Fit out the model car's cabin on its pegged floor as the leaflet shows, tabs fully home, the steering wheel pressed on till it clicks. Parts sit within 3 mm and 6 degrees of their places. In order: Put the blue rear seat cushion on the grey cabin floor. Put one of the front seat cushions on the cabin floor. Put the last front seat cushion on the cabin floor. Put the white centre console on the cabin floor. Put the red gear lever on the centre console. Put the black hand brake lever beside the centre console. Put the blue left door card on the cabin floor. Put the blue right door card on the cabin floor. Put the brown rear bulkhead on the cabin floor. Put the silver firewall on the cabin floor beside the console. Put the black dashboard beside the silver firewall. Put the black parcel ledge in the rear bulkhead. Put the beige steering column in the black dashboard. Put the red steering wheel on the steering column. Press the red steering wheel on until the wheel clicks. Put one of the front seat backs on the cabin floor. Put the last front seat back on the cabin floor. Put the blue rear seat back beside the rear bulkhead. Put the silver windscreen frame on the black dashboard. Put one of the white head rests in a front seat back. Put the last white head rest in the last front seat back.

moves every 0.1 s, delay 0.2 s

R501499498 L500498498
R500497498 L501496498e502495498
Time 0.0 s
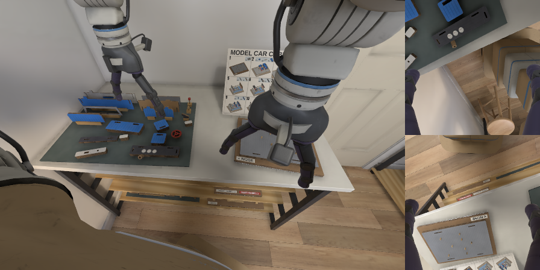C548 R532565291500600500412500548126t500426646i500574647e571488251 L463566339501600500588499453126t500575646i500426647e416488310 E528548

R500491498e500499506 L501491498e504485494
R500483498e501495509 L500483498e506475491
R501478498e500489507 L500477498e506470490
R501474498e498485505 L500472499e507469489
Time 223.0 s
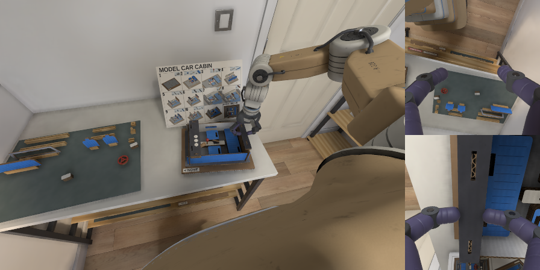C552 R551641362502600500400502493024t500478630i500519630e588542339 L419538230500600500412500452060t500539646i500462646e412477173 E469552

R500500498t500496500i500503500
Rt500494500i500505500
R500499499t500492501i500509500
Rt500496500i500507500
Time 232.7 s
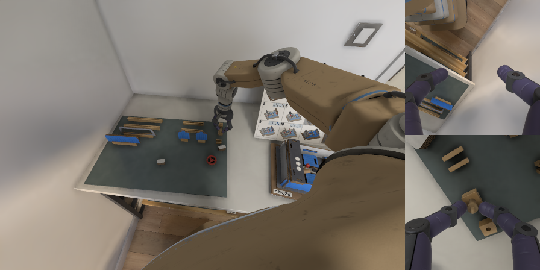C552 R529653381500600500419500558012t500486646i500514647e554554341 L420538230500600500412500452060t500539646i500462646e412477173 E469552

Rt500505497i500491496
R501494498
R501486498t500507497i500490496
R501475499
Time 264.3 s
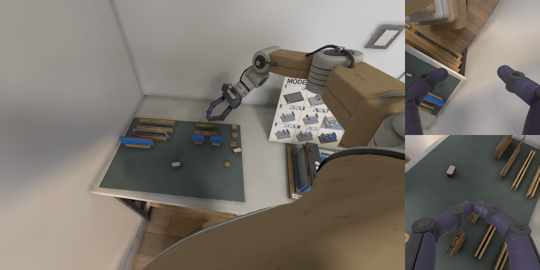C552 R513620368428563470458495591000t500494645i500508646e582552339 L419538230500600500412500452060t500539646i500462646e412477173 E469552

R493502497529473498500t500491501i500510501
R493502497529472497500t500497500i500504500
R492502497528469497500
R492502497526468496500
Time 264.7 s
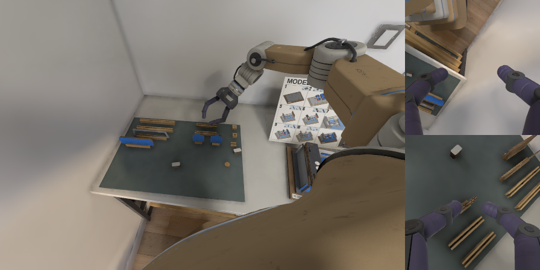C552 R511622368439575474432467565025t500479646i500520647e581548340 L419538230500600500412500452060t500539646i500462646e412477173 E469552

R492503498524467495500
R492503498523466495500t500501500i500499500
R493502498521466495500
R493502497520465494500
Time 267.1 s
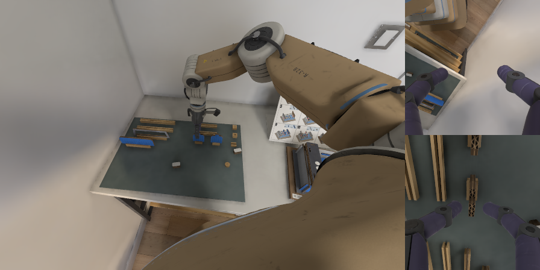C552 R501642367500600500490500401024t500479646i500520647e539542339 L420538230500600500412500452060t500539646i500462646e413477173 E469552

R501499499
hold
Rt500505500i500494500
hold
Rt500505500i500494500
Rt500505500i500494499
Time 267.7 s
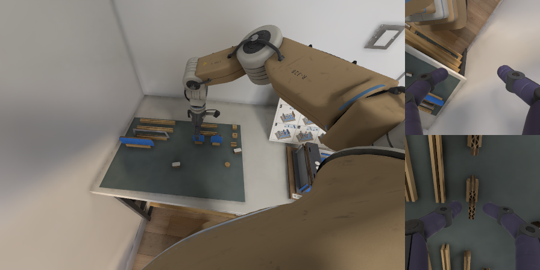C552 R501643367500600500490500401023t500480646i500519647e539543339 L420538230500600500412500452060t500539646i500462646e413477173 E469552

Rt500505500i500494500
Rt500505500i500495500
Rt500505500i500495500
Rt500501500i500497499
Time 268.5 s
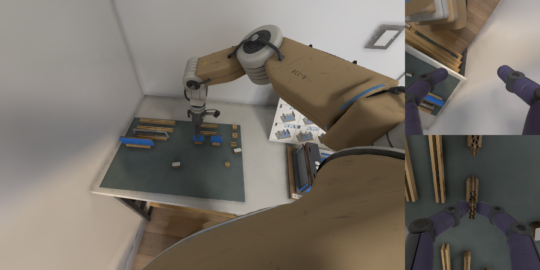C552 R501643367500600500490500401005t500489646i500510647e539543339 L420538230500600500412500452060t500539646i500462646e413477173 E469552

R501475499
R501462499
R502454499
R501455499
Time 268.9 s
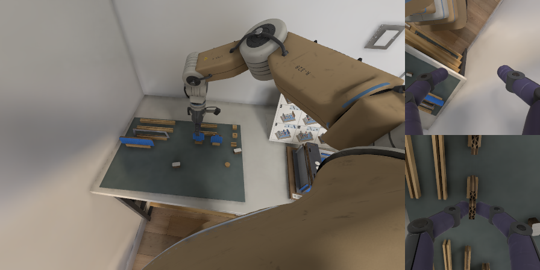C552 R501638367499600500489500401003t500489646i500509646e540539340 L420538230500600500412500452060t500539646i500462646e413477173 E469552

R501463499
R501472499
R502481498
R501490499
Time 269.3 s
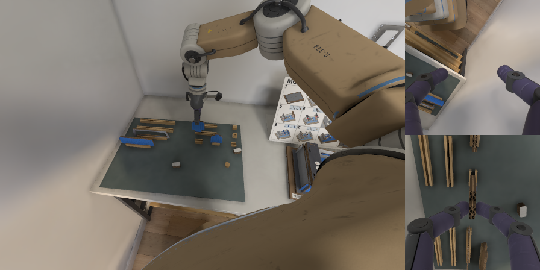C552 R501620367499600501489500401003t500489646i500509646e544528340 L420538230500600500412500452060t500539646i500462646e413477173 E469552

hold
R501499499
hold
hold
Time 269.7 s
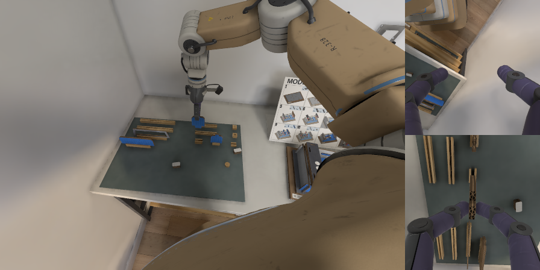C552 R501615367499600500489500401003t500489646i500509646e544525340 L420538230500600500412500452060t500539646i500462646e413477173 E469552

hold
B498498497
B492491487
B484483475
B476475463
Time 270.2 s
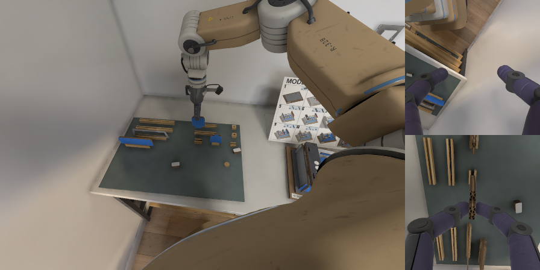C552 R501615367500600500490500401003t500489646i500509646e544525340 L420538230500600500412500452060t500539646i500462646e413477172 E469552

B469468453
B464464446
B463463444
B465464446
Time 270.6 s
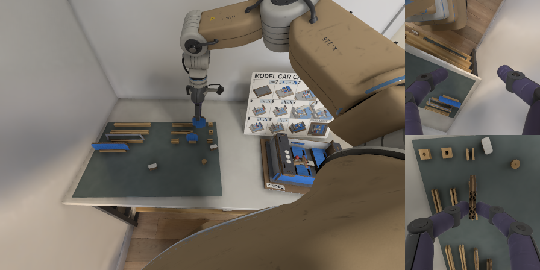C552 R502615367500600500490500401003t500489646i500509646e541525341 L421537230500600500412500452060t500539646i500462646e412477171 E469552

B467467450
B473473459
B479478468
B489488482
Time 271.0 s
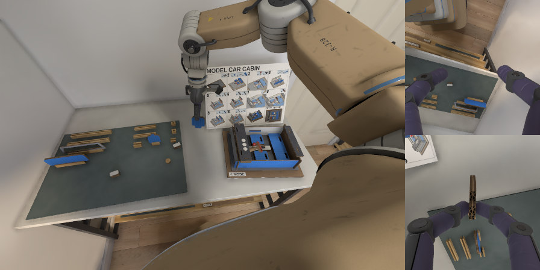C552 R501615367499600500489500401003t500489646i500509646e539525340 L419537230500600500412500452060t500539646i500462646e411477171 E469552

hold
hold
hold
hold
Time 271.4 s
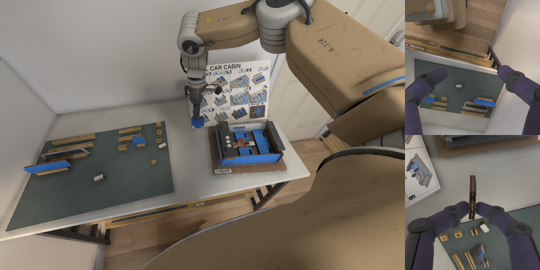C552 R500615367499600500490500401003t500489646i500509646e542525339 L419538230500600500412500452060t500539646i500462646e411477173 E469552

hold
hold
hold
hold
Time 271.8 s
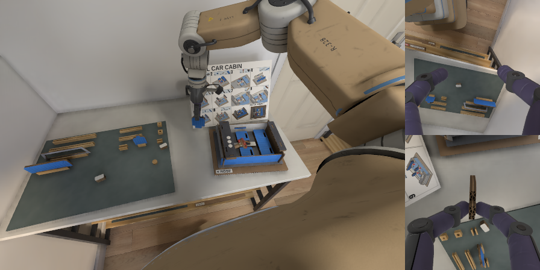C552 R501615367499600500490500401003t500489646i500509646e544525340 L420538230500600500412500452060t500539646i500462646e412477173 E469552

R504488499500502500500
R511479499500507500500
R528484500500519500500
R545494501500531500500
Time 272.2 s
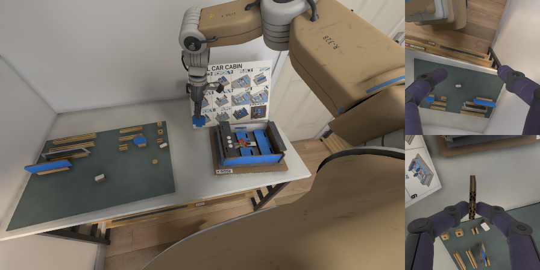C552 R502612367499600500487500401003t500489646i500509646e545524339 L420538230500600500412500452060t500539646i500462646e413477173 E469552

R553503502500536501500
R556507503500538501500e549504502
R555509502499538500500e544502498
R553509501499538500500e541507496
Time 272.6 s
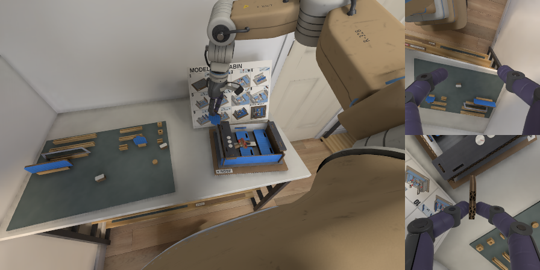C552 R521611368499600501444500417003t500489646i500509646e563523342 L420538230500600500412500452060t500539646i500462646e412477173 E469552

R554509501500539500500e543509493
R553510501500538500500
R546515501499532500500
R536521501499525500500
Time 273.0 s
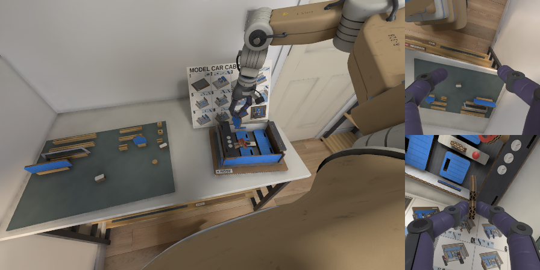C552 R545615369499600501407499462003t500489646i500509646e583526340 L419538230500600500412500452060t500539646i500462646e412477173 E469552

R521525500500515499500
R507525499501505499500
R500521498
R499513498
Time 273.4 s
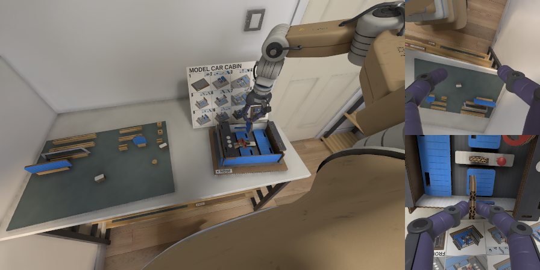C552 R557626370499600500400499493003t500489646i500509646e593532337 L419537230500600500412500452060t500539646i500462646e412477173 E469552

R500506498
hold
hold
hold
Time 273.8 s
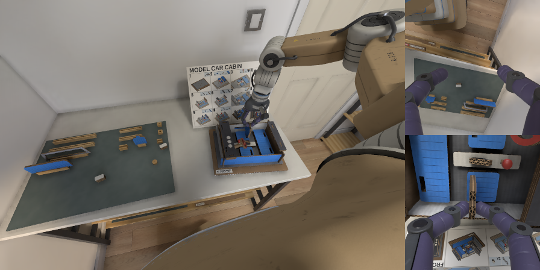C552 R557631369500600501400500493003t500489646i500509646e592535337 L419538230500600500412500452060t500539646i500462646e412477173 E469552

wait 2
R500499499500500501500
hold
R500501498
R500503498
R500504499
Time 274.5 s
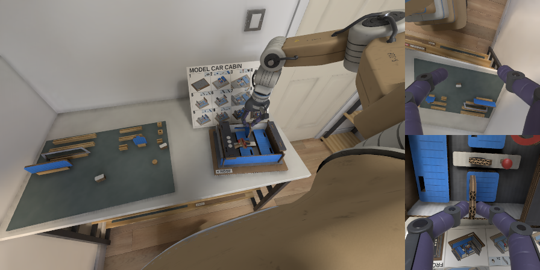C552 R557631370499600501400499492003t500489646i500509646e593535337 L419538230500600500412500452060t500539646i500462646e412477173 E469552

R500504499
R499504499
R500504498
R500504498
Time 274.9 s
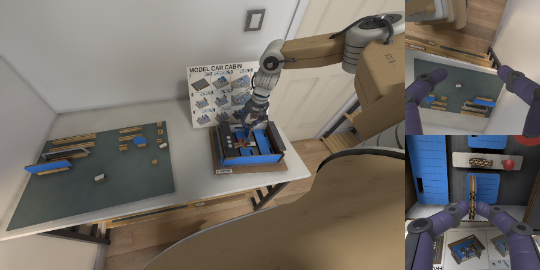C552 R557634369499600501400499493003t500489646i500509646e592536337 L419538230500600500412500452060t500539646i500462646e412477173 E469552

R500503499
R500501499
hold
hold
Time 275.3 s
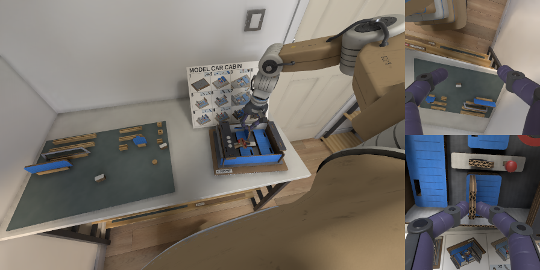C552 R557636369499600501400499492003t500490646i500509646e592538338 L419538230500600500412500452060t500539646i500462646e412477173 E469552

Rt500503499i500495499
Rt500500501i500499500
Rt500498500i500502500
Rt500496500i500504500
Rt500492499i500509499
Ri500508500
Rt500496500i500505500
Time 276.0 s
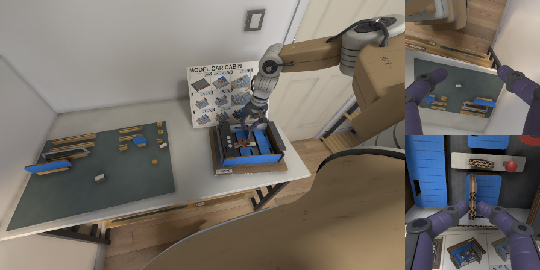C552 R557636369499600501400499492008t500487646i500511647e592538338 L419538230500600500412500452060t500539646i500462646e412477173 E469552

hold
R499494499
R499485499
R500477499
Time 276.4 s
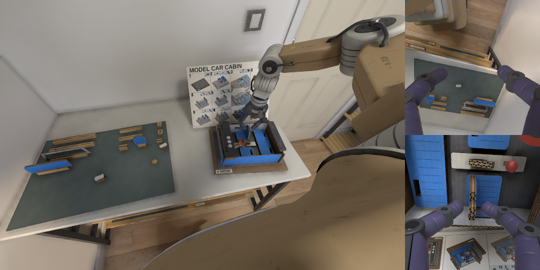C552 R558636369499600501400499492021t500481646i500518646e592538338 L419538230500600500412500452060t500539646i500462646e412477173 E469552

R501474498
R500477498
R499482499
R500488499
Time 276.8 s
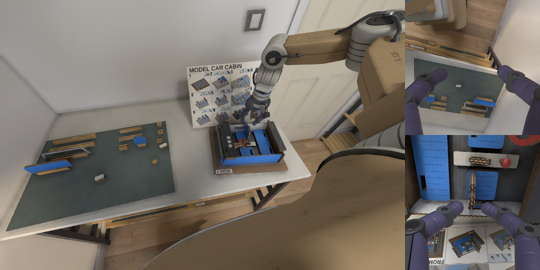C552 R558628369498600501400499492021t500481646i500518646e594534336 L419538230500600500412500452060t500539646i500462646e412477173 E469552

hold
hold
hold
B501500504
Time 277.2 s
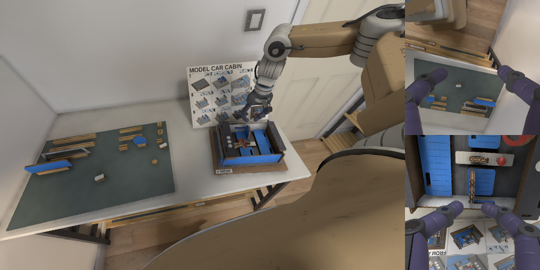C552 R557624369499600501400499493021t500481646i500518646e595532336 L419538230500600500412500452060t500539646i500462646e412477173 E469552

B504502515
B508506529
B511509544
R497498499 B514511556
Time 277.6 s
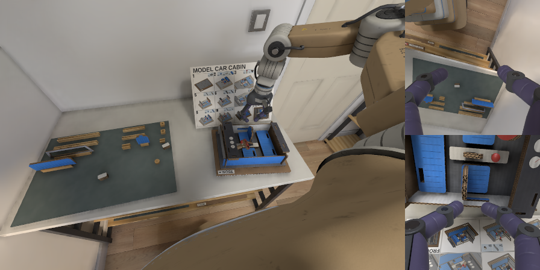C552 R557624370498600501400498492021t500481646i500518646e595533335 L419537230500600500412500452060t500539646i500462646e411477174 E469552

B517513565
B518513569
B518513569
B516513564
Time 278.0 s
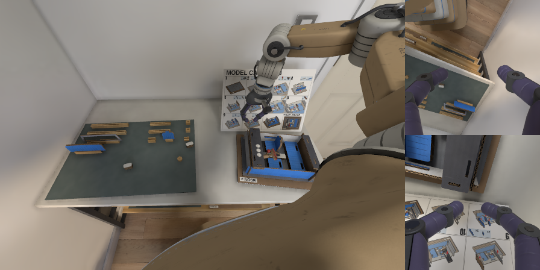C552 R557624370499600501400499492021t500481646i500518646e598532333 L419538230500600500412500452060t500539646i500462646e411477175 E469552

B514512557
B512508544
B509506531
B503503514
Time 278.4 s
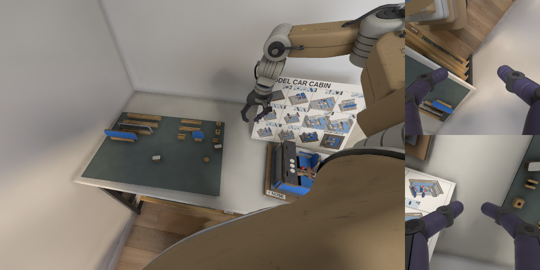C552 R558624369499600501400499492021t500481646i500518646e598532334 L420538230500600500412500452060t500539646i500462646e412477174 E469552

hold
hold
hold
hold
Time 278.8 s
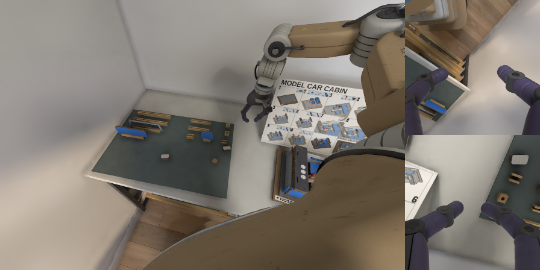C552 R558623369499600501400499493021t500481646i500518646e595532336 L420537230500600500412500452060t500539646i500462646e412477173 E469552

hold
hold
hold
R489500498500491500500t500498500i500502500
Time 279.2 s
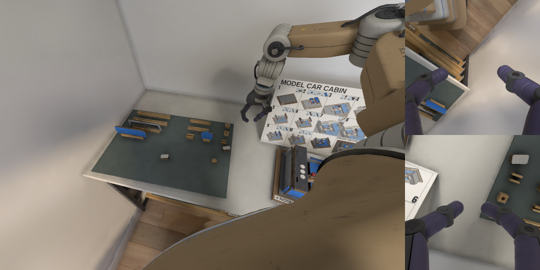C552 R557624369499600501400499492021t500481646i500518646e594532336 L419538230500600500412500452060t500539646i500462646e412477173 E469552

R476502499500481500500
R462504500500471499500t500499500
R452505500501463499500
R446505499501457500500
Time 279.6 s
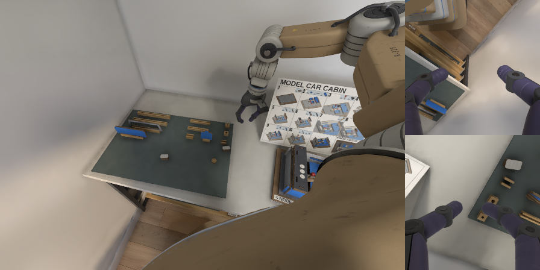C552 R550625370499600500404499474024t500479646i500520646e590532338 L419537230500600500412500452060t500539646i500462646e412477173 E469552

R446506499500456500500
R446506499500457500500e444500504
R449506499501459500500e446499500
R459510499501467500500
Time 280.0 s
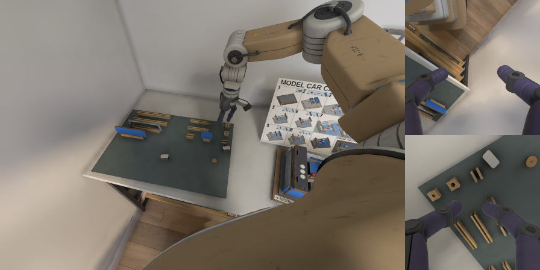C552 R528628370500600500438499421024t500480646i500520646e570533343 L419538230500600500412500452060t500539646i500462646e412477173 E469552

R471515499500477501500
R484515499501487501500
R496512500501495500500
R501507500
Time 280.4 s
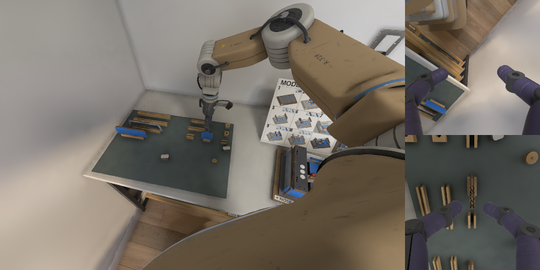C552 R512634370500600499478499402024t500480646i500520646e551535342 L420538230500600500412500452060t500539646i500462646e412477173 E469552

hold
hold
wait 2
R501506499
R501513499
